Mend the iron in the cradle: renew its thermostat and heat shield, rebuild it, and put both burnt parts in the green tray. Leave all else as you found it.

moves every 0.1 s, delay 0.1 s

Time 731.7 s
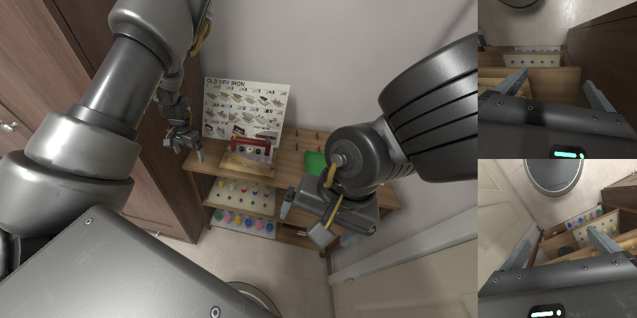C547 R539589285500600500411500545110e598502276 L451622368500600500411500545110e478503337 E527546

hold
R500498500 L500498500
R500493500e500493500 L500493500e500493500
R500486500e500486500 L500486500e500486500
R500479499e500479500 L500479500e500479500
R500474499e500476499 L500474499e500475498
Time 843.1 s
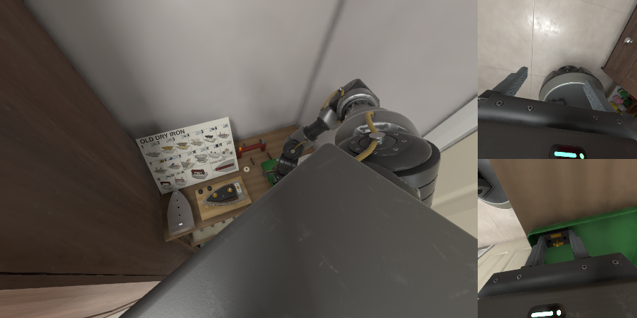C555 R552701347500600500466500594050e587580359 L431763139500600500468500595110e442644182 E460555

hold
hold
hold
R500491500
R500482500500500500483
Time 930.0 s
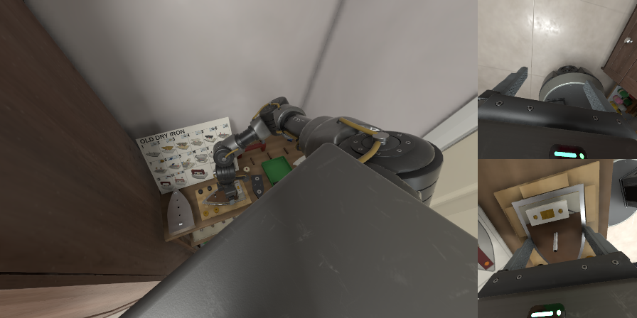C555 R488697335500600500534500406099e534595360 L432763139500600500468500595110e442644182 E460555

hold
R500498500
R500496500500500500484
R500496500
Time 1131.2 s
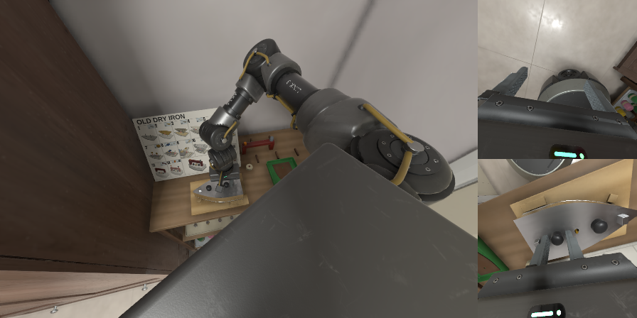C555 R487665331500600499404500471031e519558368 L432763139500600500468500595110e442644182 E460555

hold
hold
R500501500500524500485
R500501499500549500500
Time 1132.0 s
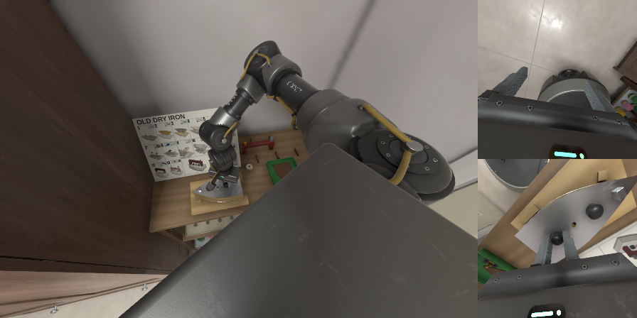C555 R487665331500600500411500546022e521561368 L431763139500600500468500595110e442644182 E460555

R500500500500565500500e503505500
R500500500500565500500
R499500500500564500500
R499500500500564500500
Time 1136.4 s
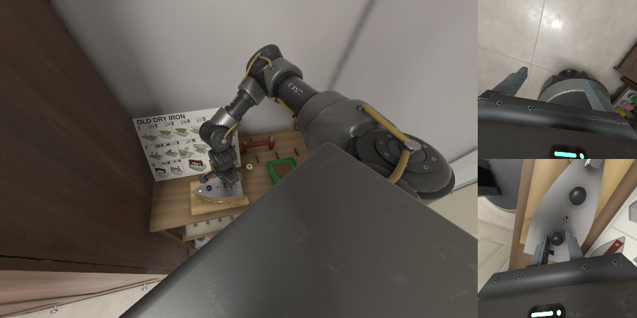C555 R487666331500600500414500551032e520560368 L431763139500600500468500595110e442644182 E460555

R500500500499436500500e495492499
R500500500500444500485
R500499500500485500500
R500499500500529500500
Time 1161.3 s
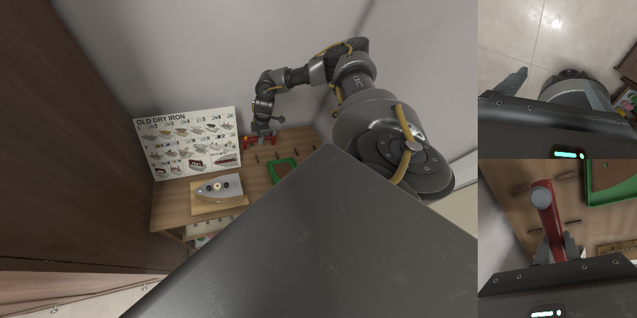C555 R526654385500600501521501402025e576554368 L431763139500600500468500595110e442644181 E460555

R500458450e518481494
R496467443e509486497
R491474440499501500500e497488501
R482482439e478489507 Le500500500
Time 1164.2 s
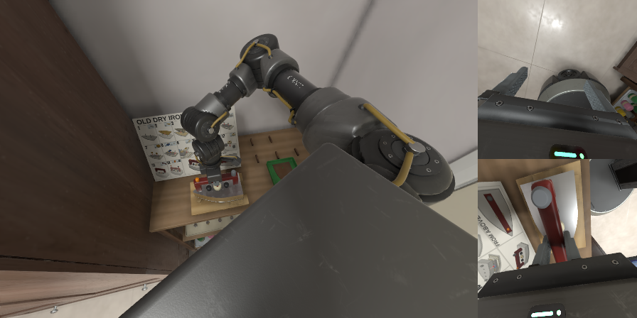C555 R478652329500600500520500402025e517556367 L431763139500600500468500595110e442644182 E460555

R500505500
R500505500
R500505500
R499505500
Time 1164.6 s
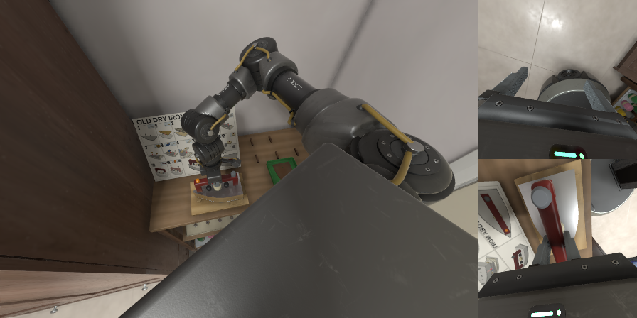C555 R478654329500600500520500402025e517558367 L431763139500600500468500595110e442644182 E460555

R499505500
R499505500
R500505500
R500500500500500500500
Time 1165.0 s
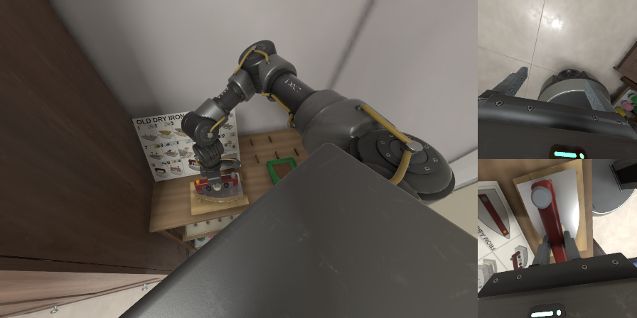C555 R478655329501600500520500402025e516559367 L431763139500600500468500595110e442644182 E460555

hold
hold
hold
hold
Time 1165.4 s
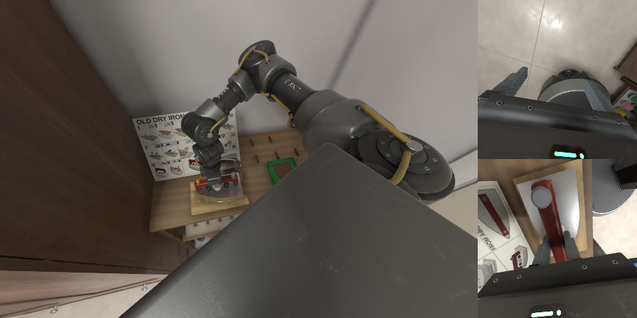C555 R478655329501600500520500402025e516559367 L431763139500600500468500595110e442644182 E460555

hold
R500500500500499501500
R500501500
R500503500
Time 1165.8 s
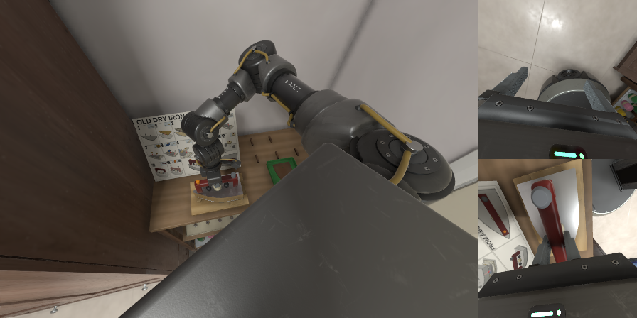C555 R478655329500600500520500402025e516559367 L431763139500600500468500595110e442644182 E460555

R499504500
R499506500
R500508500
R500500501500500500500
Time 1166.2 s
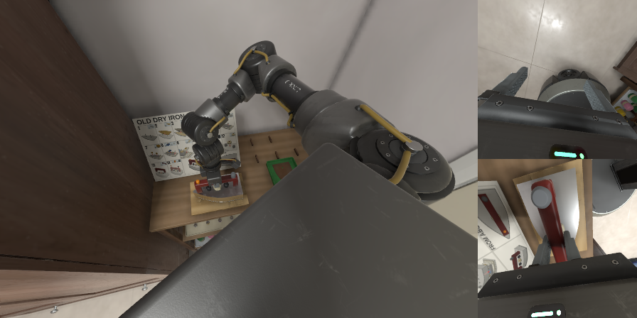C555 R478656329500600500520500402025e516559367 L431763139500600500468500595110e442644182 E460555

hold
hold
R500500500
hold
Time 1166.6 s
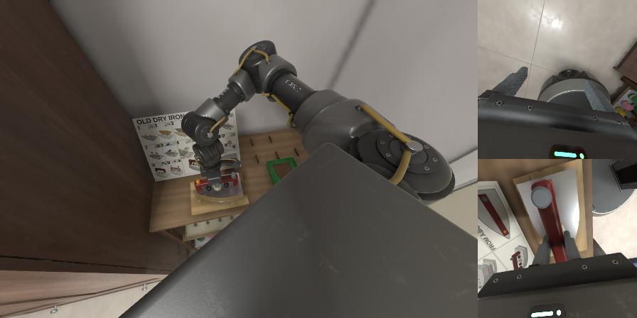C555 R478655329501600500520500402025e516559367 L431763139500600500468500595110e442644182 E460555

hold
hold
R500501500500499501500
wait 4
R500502500
R499502499
R499501500
R499501501
R500502501
hold
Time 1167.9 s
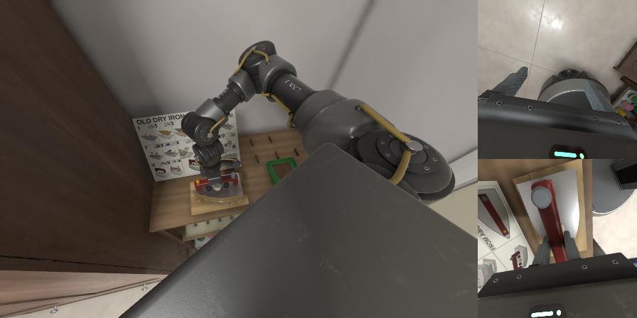C555 R478655329500600500520500402025e516559367 L431763139500600500468500595110e442644182 E460555

R501501501
hold
R501502500
R501502499
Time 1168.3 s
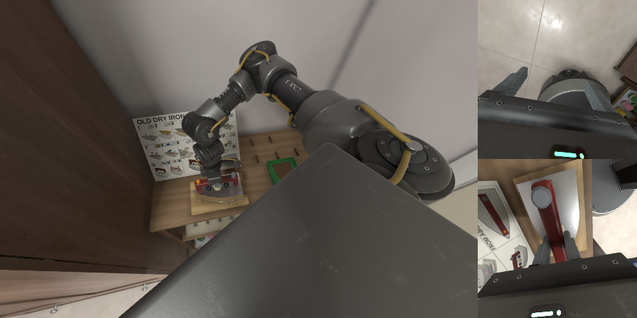C555 R478655329500600500520500402025e516559367 L432763139500600500468500595110e442644182 E460555

R501501499
hold
R500502498
R499502498
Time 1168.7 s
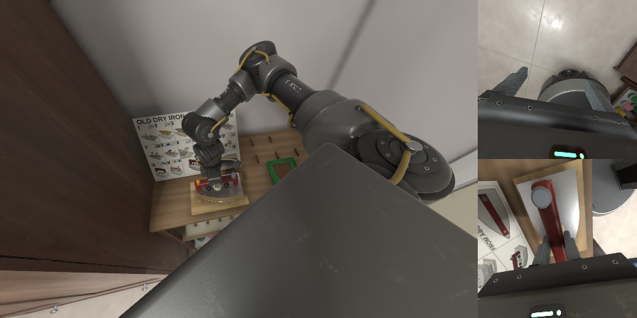C555 R478655329500600500520500402025e516559367 L432763139500600500468500595110e442644182 E460555

R499501498
hold
R498501498
R497501499
hold
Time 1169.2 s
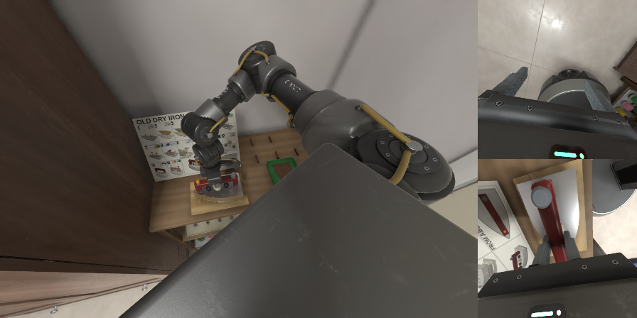C555 R478655329501600500520500402025e516559367 L431763139500600500468500595110e442644182 E460555

R498501500
R497501501
hold
R498501502
R499501502
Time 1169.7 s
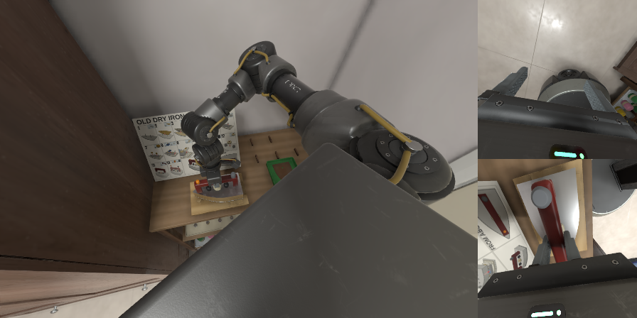C555 R478655329501600500520500402025e516559367 L431763139500600500468500595110e442644182 E460555

R499502503
hold
R500501503
R502501502
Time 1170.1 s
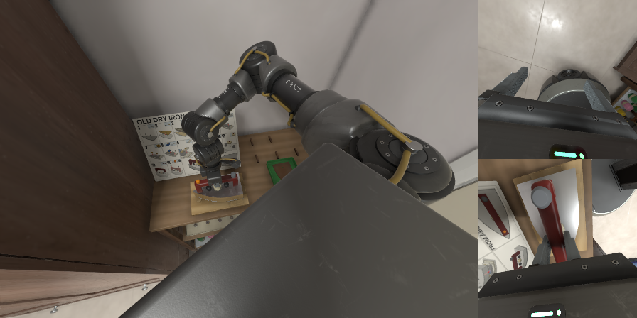C555 R478655330501600500520500402025e516559367 L431763139500600500468500595110e442644182 E460555

hold
R502502502
R502502501
R502502500
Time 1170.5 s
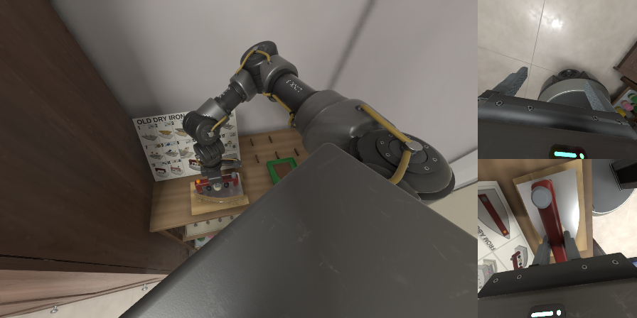C555 R478655329500600500520500402025e517559367 L432763139500600500468500595110e442644182 E460555

R503502499
R502502499
R502502498
R502501497
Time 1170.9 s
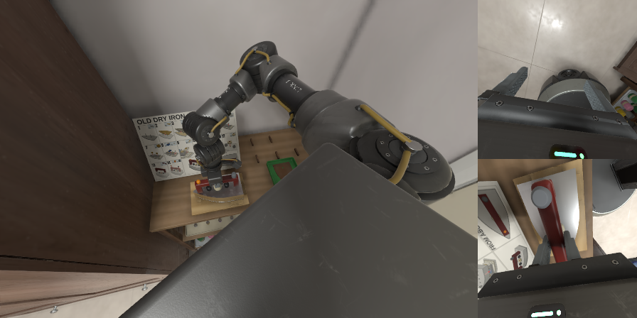C555 R479655329500600500520500402025e517559367 L432763139500600500468500595110e442644182 E460555

R501501496
R500502496
hold
R499501495499499500500
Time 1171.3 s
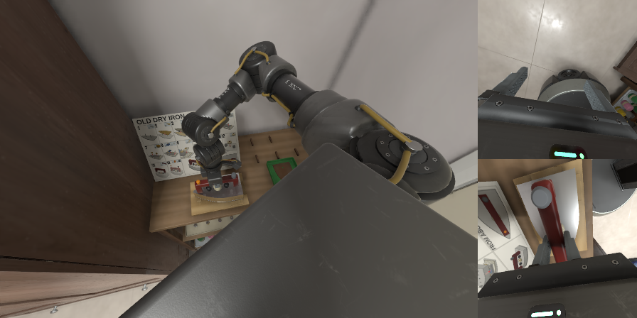C555 R478655329500600501520501402025e516559366 L431763139500600500468500595110e442644182 E460555

R498501495
R497501495
R497501497499500500500
R498501498499501501500
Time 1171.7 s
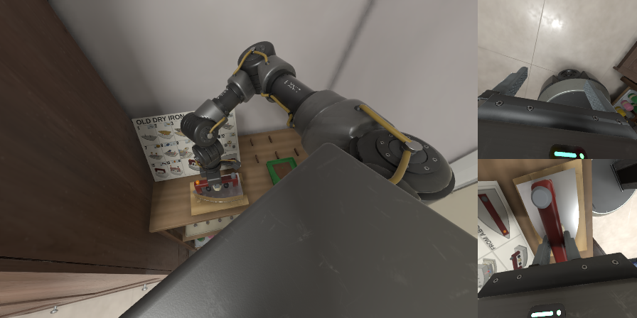C555 R478655328501600501520501402025e515559366 L431763138500600500468500595110e442644182 E460555

R499501500
R499501501
R500501501500500501500
R500501502500498501500
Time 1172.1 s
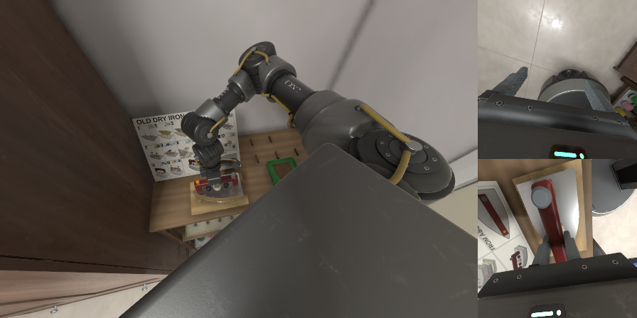C555 R478655329500600500520500402025e516559367 L431763139500600500468500595110e442644182 E460555

R500501502500497501500
R501502501
hold
R500501502
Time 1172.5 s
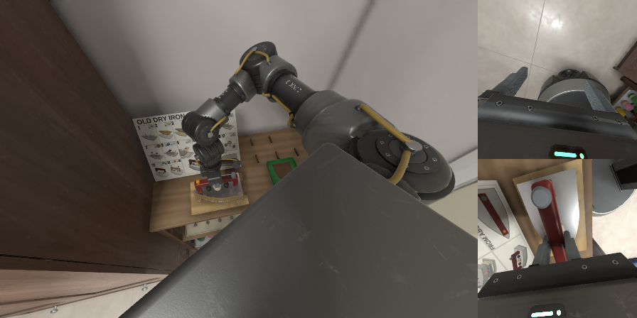C555 R478655329500600500521500402025e517559367 L432763139500600500468500595110e442644182 E460555

R499501503
R499502503
R500502504
R499502505
R499501506
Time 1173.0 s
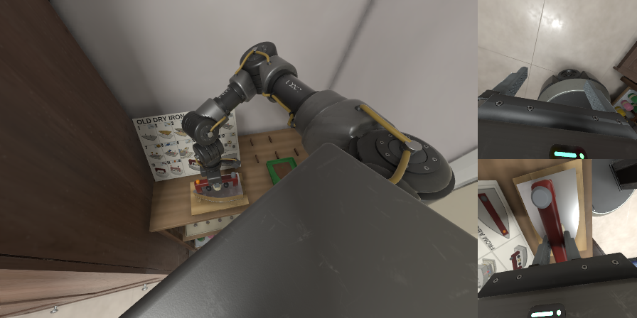C555 R478655330500600500521500402025e517559368 L431763139500600500468500595110e442644183 E460555

R499502506
R499502506501499500500
R500502503501501500500
R501502502500502500500
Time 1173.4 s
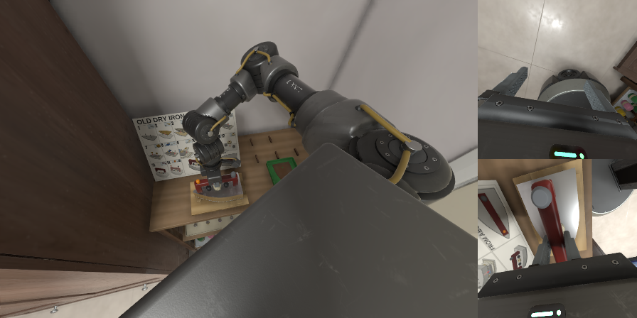C555 R478655330500600499521499402025e517559368 L431763139500600501468499595110e442644183 E460555

R501501501500503499500
R501500500
R501498499500500500500
R501498499500496500500
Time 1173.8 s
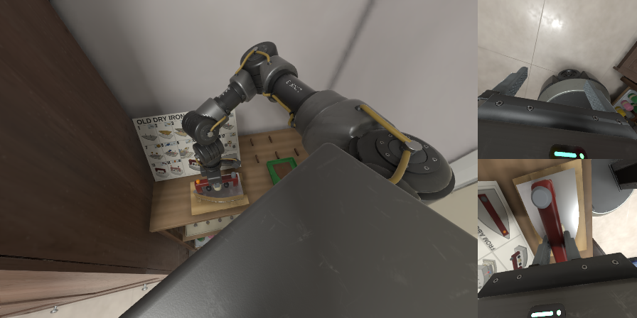C555 R478655329500600499520499402025e517559367 L431763139500600500468500595110e442644182 E460555

R501500499499495500500
R500501499
R500502498500498500500
R500502498500503500500
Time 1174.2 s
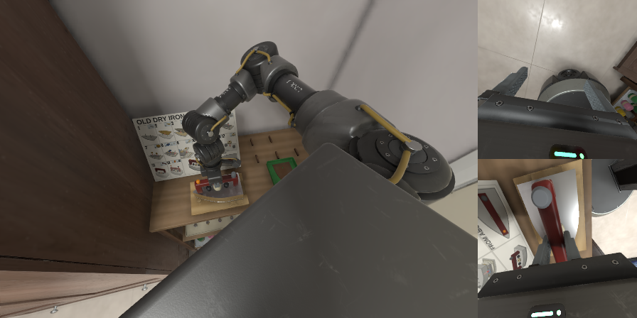C555 R478655329500600499522499402025e517559367 L431763139500600500468500595110e442644182 E460555

R501502496499506499500
R500501497499506500500
R500501498
R500502499499500500500
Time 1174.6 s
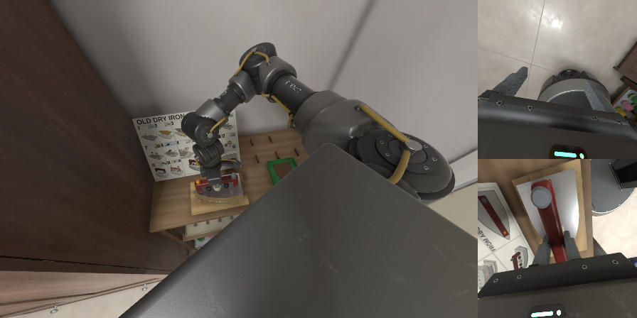C555 R478655329501600500519500402025e516560367 L432763139500600500468500595110e442644182 E460555

R500501499499495500500
R500501500499493500500
hold
R500502499
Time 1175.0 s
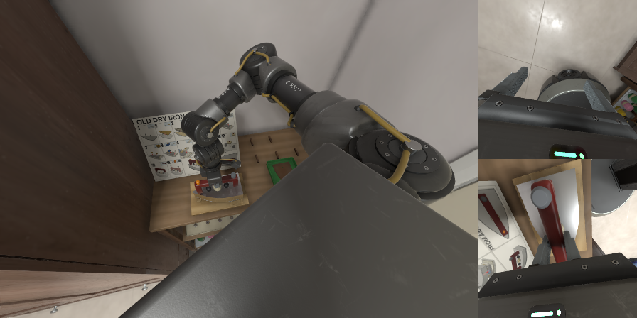C555 R478655329501600500522500402025e517560367 L431763139500600500468500595110e442644182 E460555

hold
R500501499
R500501500
hold
R499501501
R500501501
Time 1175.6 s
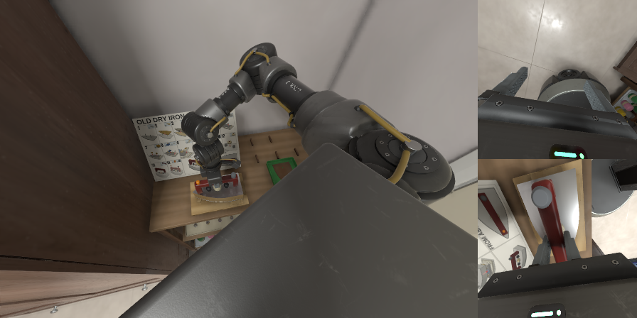C555 R478655329501600500522500402025e516560367 L431763139500600500468500595110e442644182 E460555

R500501502
R501502503
R501501504
R501501504
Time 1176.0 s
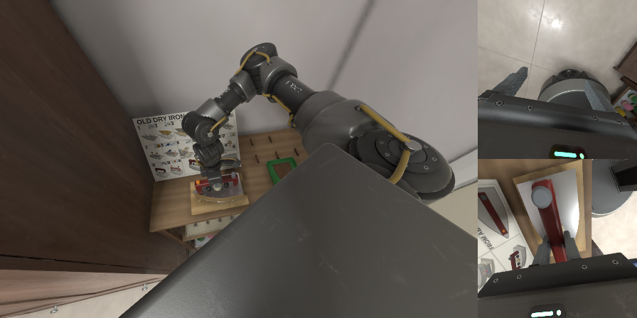C555 R478655329501600499523499403025e517560368 L432763139500600500468500595110e442644182 E460555

R502502505
R503502506
R504502506
R504502505501500499500
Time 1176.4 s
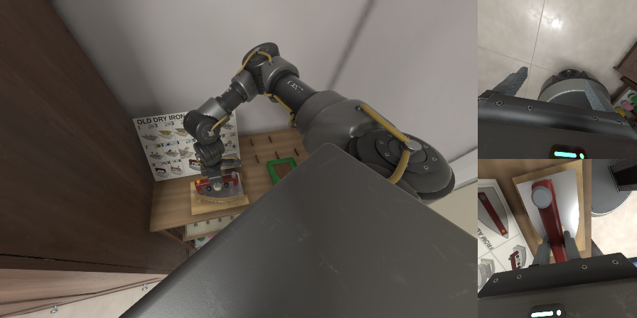C555 R479655330500600498522498403025e519560368 L432763139500600501468499595110e442644183 E460555

R503502504501504499500
R502502502501508499500
R501502500501509499500
R501502499500505499500
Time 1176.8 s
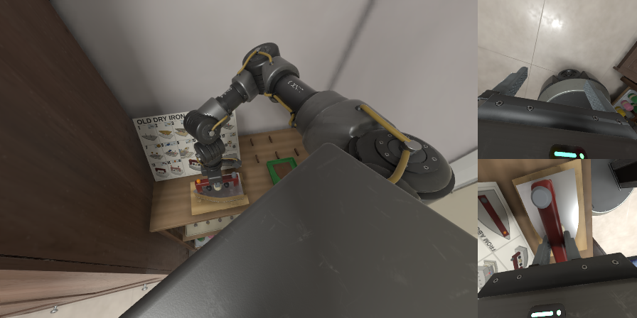C555 R478655329500600499519499402025e518560367 L431763139500600500468500595110e442644182 E460555

R500502498500500499500
R500502499499495499500
R500501499499493500500
R501501499
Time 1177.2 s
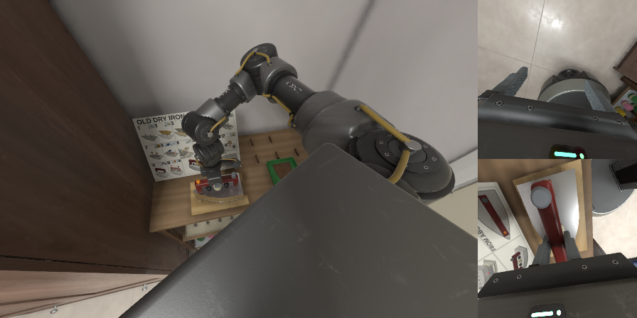C555 R478655329501600500520500402025e517560367 L432763139500600500468500595110e442644182 E460555

R501501500499497500500
R501501501499503500500
R501502500499507500500
R500502500500509500500
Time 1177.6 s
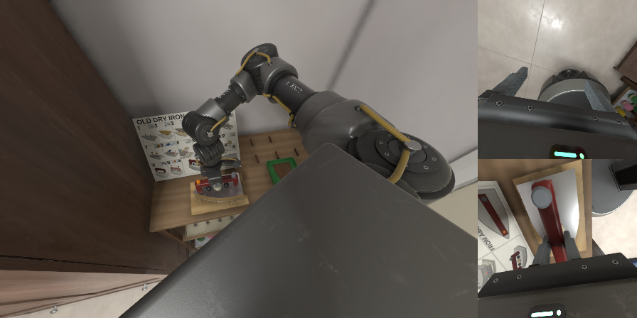C555 R478655329500600499520499402025e518560367 L432763139500600500468500595110e442644182 E460555

hold
R501501500499504500500
R502501500499503500500
hold
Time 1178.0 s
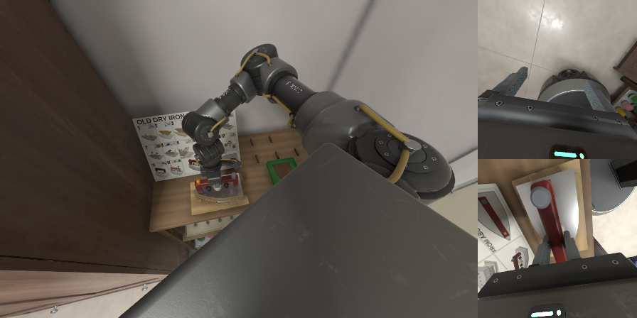C555 R478655329500600500517500402025e518561367 L432763139500600500468500595110e442644182 E460555

R503502500
R505502499
hold
R506502498
R506502498499500500500
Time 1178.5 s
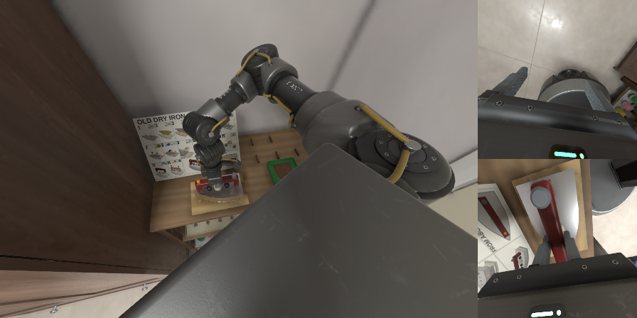C555 R479655329500600500517500402025e518561367 L432763139500600500468500595110e442644182 E460555

R504502498499495500500
R503502499499493499500
R501502500499494499500
R500502501
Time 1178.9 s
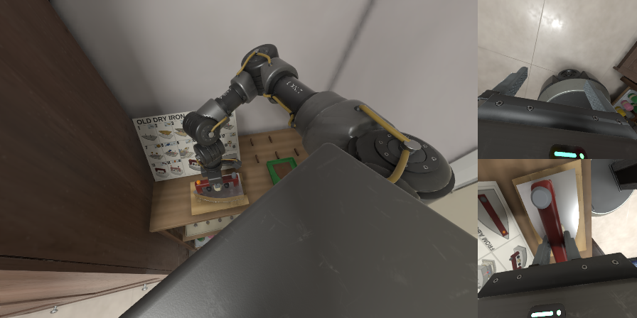C555 R478655329500600499521499402025e518561367 L431763139500600500468500595110e442644182 E460555

R499502501500500500500
R498502501500505500500
R498501501499509500500
R499501500499510500500
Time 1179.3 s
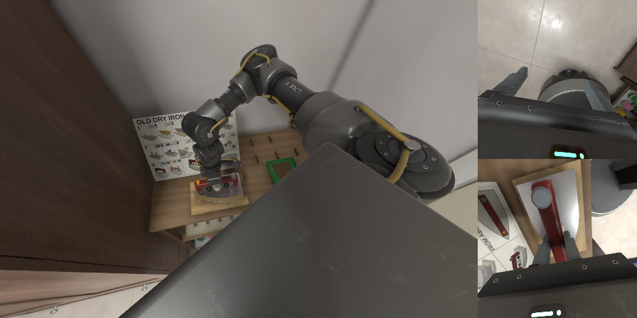C555 R478655329501600500519500402025e517561367 L431763139500600500468500595110e442644182 E460555

hold
R500502498
R501502497
R501502496499505500500
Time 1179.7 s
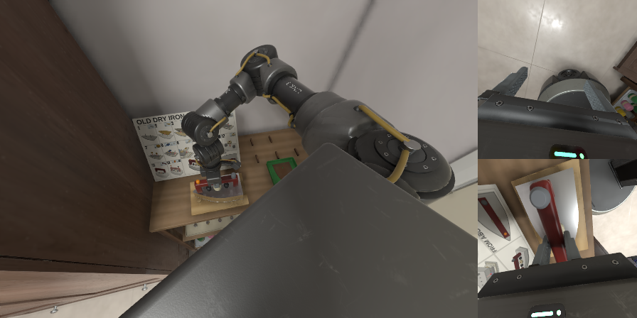C555 R478655329500600500516500401025e517561367 L431763139500600500468500595110e442644182 E460555

R501501495
R501501493
R501502494499501500500
R501501496499495500500
